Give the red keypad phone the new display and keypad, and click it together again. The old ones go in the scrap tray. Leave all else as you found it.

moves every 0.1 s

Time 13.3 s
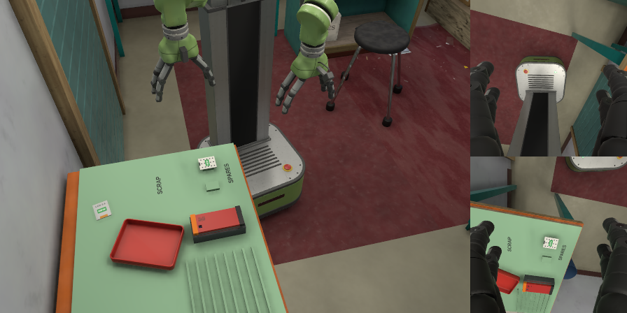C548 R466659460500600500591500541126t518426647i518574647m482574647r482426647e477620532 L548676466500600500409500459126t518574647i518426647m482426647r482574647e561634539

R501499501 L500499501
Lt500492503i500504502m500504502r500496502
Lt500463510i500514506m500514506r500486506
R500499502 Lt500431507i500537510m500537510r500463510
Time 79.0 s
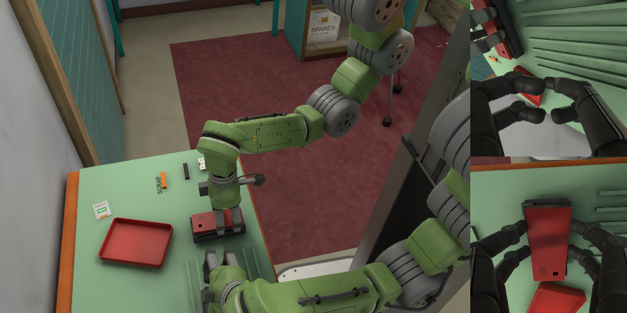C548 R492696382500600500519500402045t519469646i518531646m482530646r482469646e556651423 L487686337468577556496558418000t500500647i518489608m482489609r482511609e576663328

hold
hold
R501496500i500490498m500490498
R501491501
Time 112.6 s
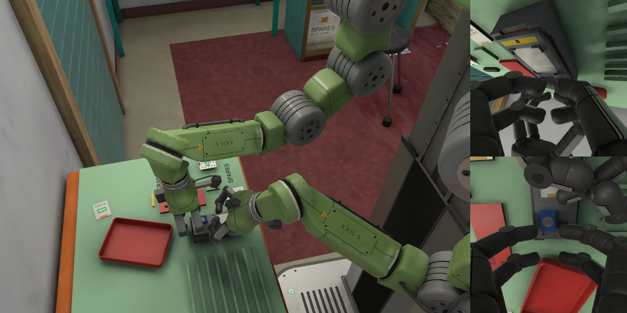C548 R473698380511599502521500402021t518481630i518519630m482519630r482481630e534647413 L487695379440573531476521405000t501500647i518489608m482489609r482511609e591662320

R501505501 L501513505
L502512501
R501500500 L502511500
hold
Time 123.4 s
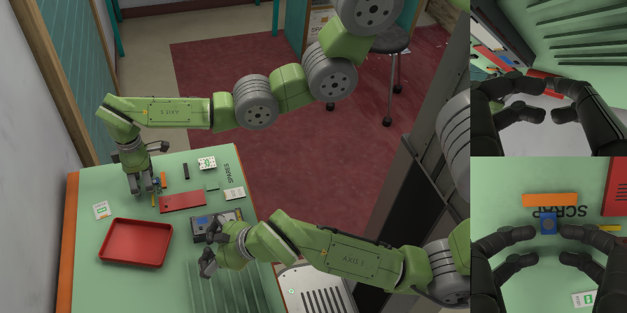C548 R438706417505600501521500402026t518478631i518521630m482521631r482479630e512642422 L484689356445575535478527406000t500500647i518489608m482489609r482511609e593661327

R503477497501501500500t500489501i500512501m500512501r500488501
R507470492501501499500
R518478480501500495500i500504501r500496501
R528490468502499491500m500502501
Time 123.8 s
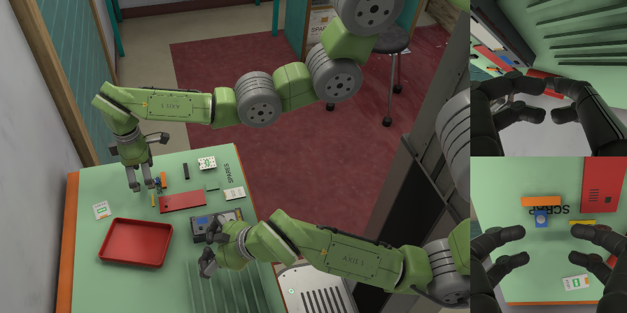C548 R441696413508600502520500402049t518468632i518532631m482532631r482468631e513640420 L484689356445575535478527406000t500500647i518489608m482489609r482511609e593661327

R532497461502499490500
R532500460502500490500
R532500461502500489500
R533500461502500489500
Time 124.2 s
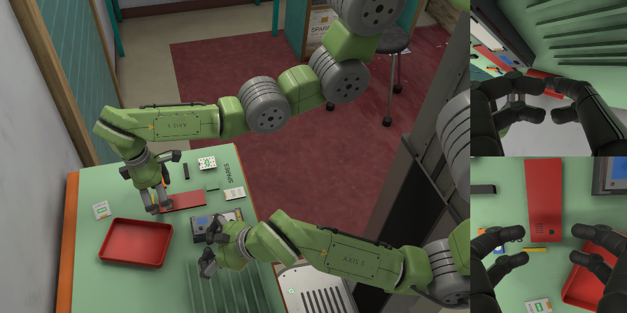C548 R455695396523597505521501402049t518467632i518532632m482533632r482467632e516638413 L484689356445575535478527406000t500500647i518489608m482489609r482511609e593661327

R532500461502500490500e502487483 Le499499500
R531500463501500490500e501482483 Le500500500
R526502470501500492500e499486486
R518503479501500494500e499491490 L501500500e500499500
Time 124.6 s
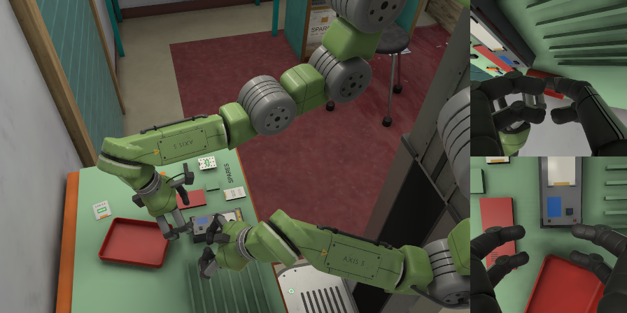C548 R469696380536593509521501402049t518467632i518532632m482533632r482467632e517632406 L484689356445575535478528406000t500500647i518489608m482489609r482511609e594661327

R509502490e499495495 Le498503500
R503500498
hold
hold
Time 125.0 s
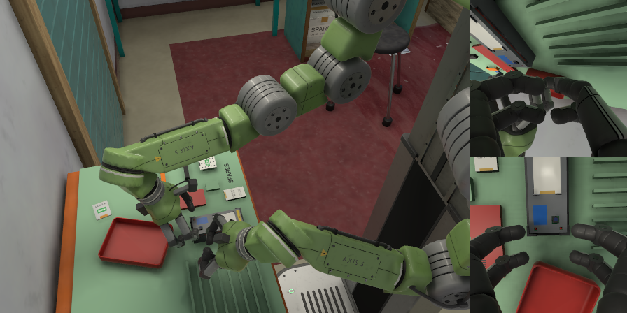C548 R471696377538592509521501402049t518467632i518532632m482533632r482467632e516630405 L484689356445575535478527407000t500500647i518489608m482489609r482511609e593661327

hold
R501500500
L500500506497500501500
L499501517492499502500
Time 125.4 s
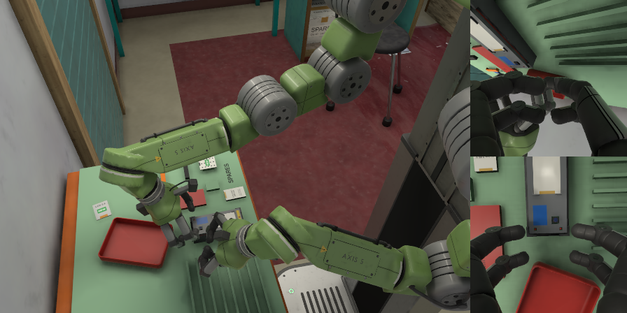C548 R471697377538592509521500402049t518467632i518532632m482533632r482467632e516631405 L484690358444576533478524406000t500500647i518489608m482489609r482511609e593661326

L498502528487499504500
L498502538482500507500
R501502501 L497502539482500507500
R501506501 L496504530486500506500
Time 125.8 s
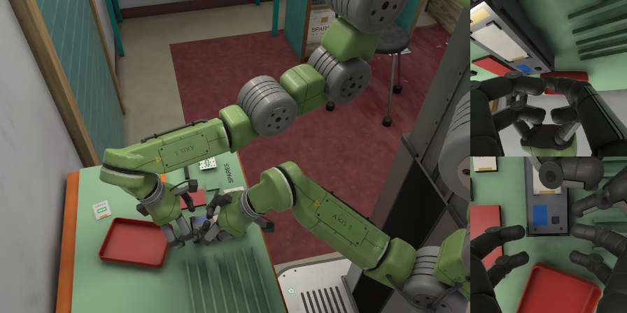C548 R471697377538592509521500402049t518467632i518532632m482533632r482467632e516631405 L482691373437576513477498403000t500500647i518489608m482489609r482511609e585662323

R500509500 L494506518491500504500
R500510500 L493510508
R501507500499500500500 L495511502
R501503500 L498511500
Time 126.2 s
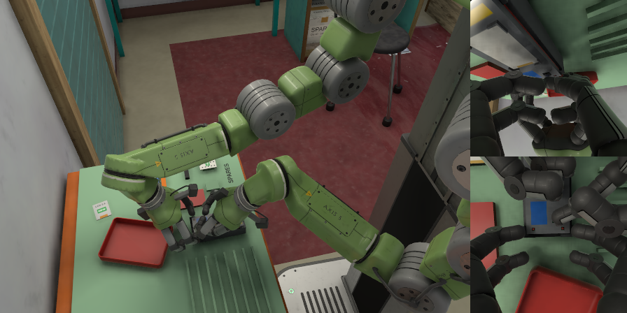C548 R471701377539592508521500402049t518467632i518532632m482533632r482467632e516633405 L479695376435576509478492403000t500500647i518489608m482489609r482511609e581663325

L501508500
hold
hold
L501504500
Lt501501501
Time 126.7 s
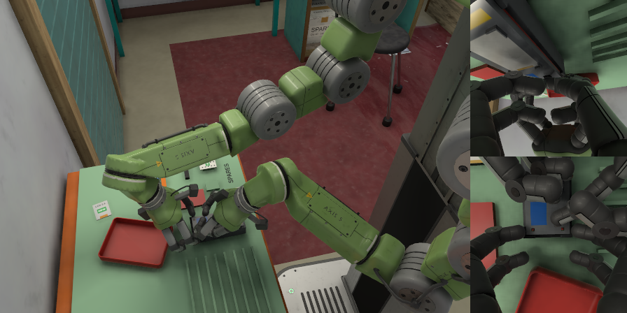C548 R471701377538592508521500402049t518467632i518532632m482533632r482467632e516634405 L479696376435575509478493403000t500500646i518489608m482489609r482511609e581663325

R501499500
Rt500501499i500499499m500498499r500501499
R501500500t500504499i500495499m500494499r500505499
R500501501501500500500t500501499i500499499m500498499r500501499
R500502501t500504499i500494498m500494498r500506498
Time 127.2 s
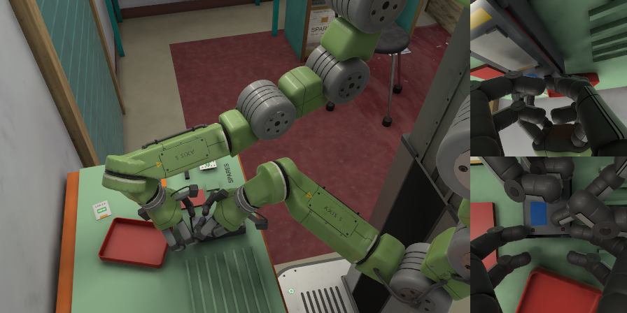C548 R471702377538592509521500402044t518470631i518530631m482530631r482470631e516634405 L479696376435575509478493403000t500500646i518489608m482489609r482511609e581663325

Rt500499500i500501500m500502499r500499500
R501500500
Rt500502500i500501501m500497501r500502501 Lt502501501
Rt500502500m500495500r500505500
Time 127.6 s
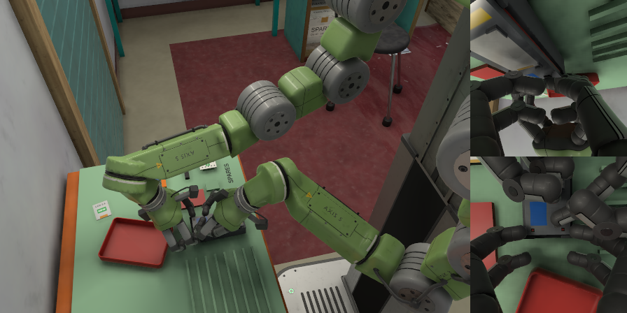C548 R471702377538592509521500402045t518469631i518530631m482530630r482470631e516634404 L479696376435575509478493403000t500500646i518489608m482489609r482511609e581663325

R500500500
Rm500495500r500505500
Rm500495500r500505500 Lt502500502
Rm500495500r500505500
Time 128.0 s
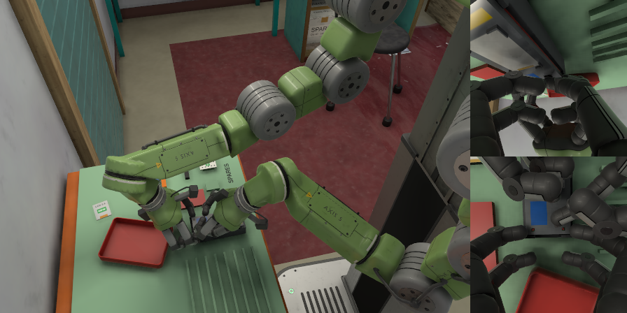C548 R471702377538592509521500402044t518470631i518530631m482522631r482478631e516634404 L479696376435575509478493403000t499500647i518489608m482489609r482511609e581663325

Rm500495500r500505500
Rm500495500r500505500
Rm500495500r500505500
Rm500495500r500505500 Lt503501501
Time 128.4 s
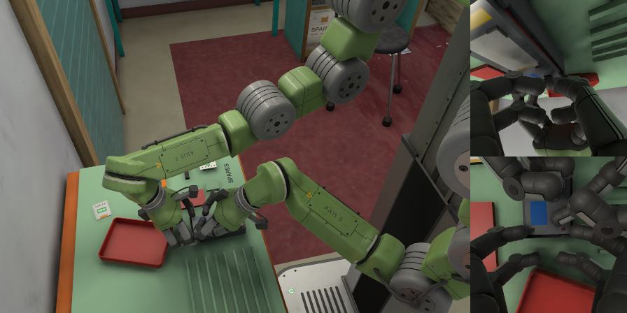C548 R471702377538592509521500402044t518470631i518530631m482517631r482483631e516634404 L479696376435575509478493403000t499500647i518489608m482489609r482511609e581663325

Rt500497501m500495500r500505500
Rm500495500r500505500
Rm500495500r500505500
Rm500495500r500505500 Lt503501501
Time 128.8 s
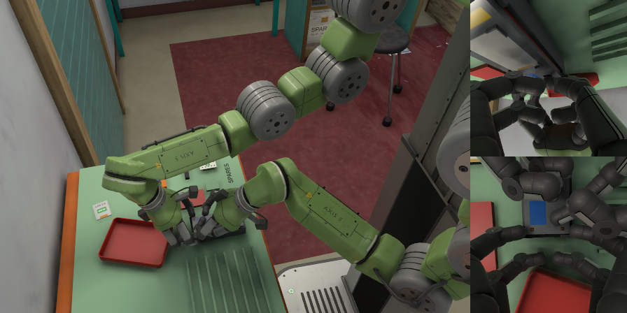C548 R471702377538592509521500402046t518468631i518530631m482511631r482489631e516634404 L479696376435575509478493403000t500500647i518489608m482489609r482511609e581663325

Rm500495500r500505500
Rm500495500r500505500
Ri500499500m500499500r500501500
Rt500509498i500484494m500488492r500512492
Rt500518492i500472485m500477481r500523481
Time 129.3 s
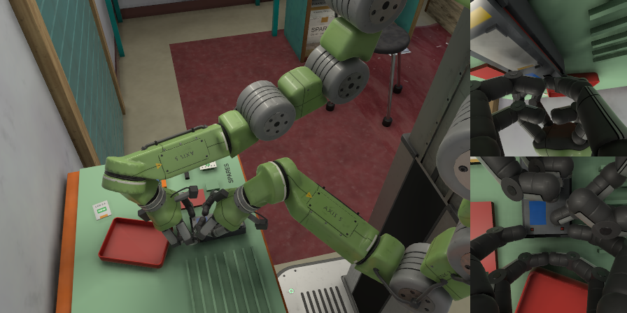C548 R471702377538592509521500402042t518470631i518528630m482506630r482494630e516634404 L479696376435575510478493403000t500500646i518489608m482489609r482511609e581663325

Rt500520491i500471484m500476480r500524480
Rt500519491m500477481
hold
R500499501t501520491i500470483m500477481
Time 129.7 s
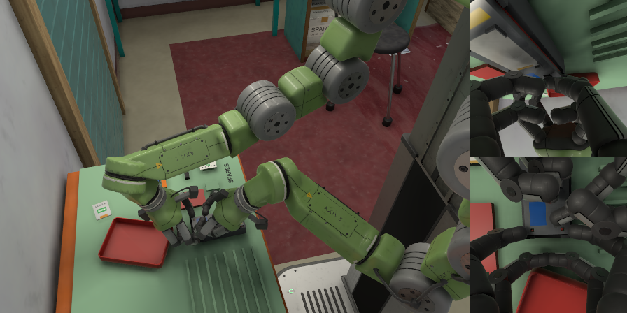C548 R471702377539592509520501402042t517470631i518528630m482505629r482495629e516634404 L479696376435575510478493403000t500500646i518489608m482489609r482511609e581663325

Ri500469483r500524480 Lt502501502
Rt501521490i500469482m500476480r500525479
R501499500t500521489i500468481m500475479
Rt500520489i500470482m500476480r500524480
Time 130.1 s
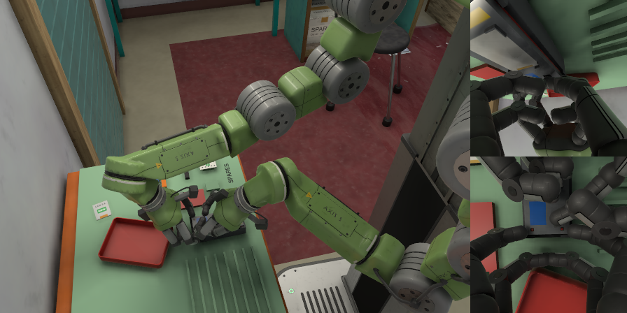C548 R471702377538592509521501402042t517470632i518528631m482505629r482495629e516634404 L479696376435575510478493403000t500500647i518489608m482489609r482511609e581663325

Rt501522488i500468480m500475478r500526478
R500499501t502523488i500467479m500474477r500527477
Rt501522488i500468480m500475478r500525478
R501498500t499523488i500466478m500474476r500527476
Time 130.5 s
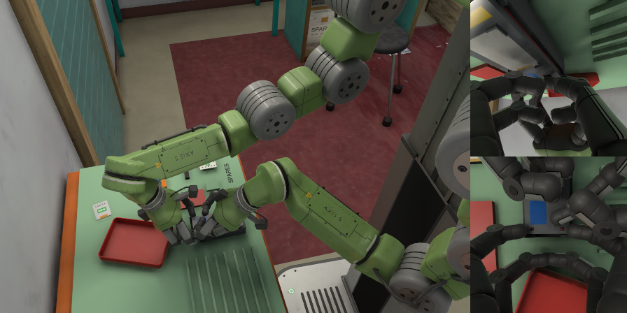C548 R471702377538592509522500402042t519470631i518528631m482505629r482495629e516634404 L479696376435575510478493403000t500500647i518489608m482489609r482511609e581663325

Rt499524487i500465477m500472475r500528474
hold
Lt503502501
hold
Rt501522487i500466478m500474477r500526477
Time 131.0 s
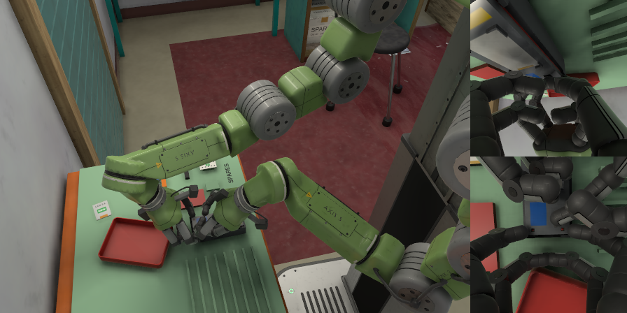C548 R471701377538592509521501402041t518471632i518528631m482505629r482495629e516633404 L479696376435575510478493403000t500500647i518489608m482489609r482511609e581663325

Rt501518490i500471483m500478483r500522482
Rt501513492i500476487m500482487r500518487
Rt500511494i499480490m500485490r500515490 L502506499
R501498500t499514493i500476488m500482488r500518487 Lt502501502
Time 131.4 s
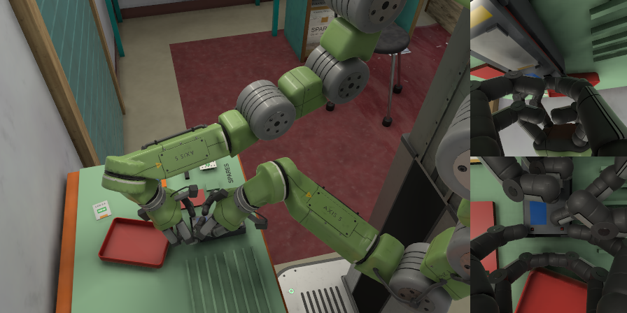C548 R471702377538592509522500402042t519470632i518528631m482505629r482495629e516633404 L479696376435575510478493403000t500500646i518489608m482489609r482511609e581663325

R501497501t499517491i500474485m500480484r500521483
Rt500514493i500477488m500482487r500518487 L502506499
R500496500t501517491i500474485m500480484r500521484
R500496501t501520490i500471483m500477481r500523481
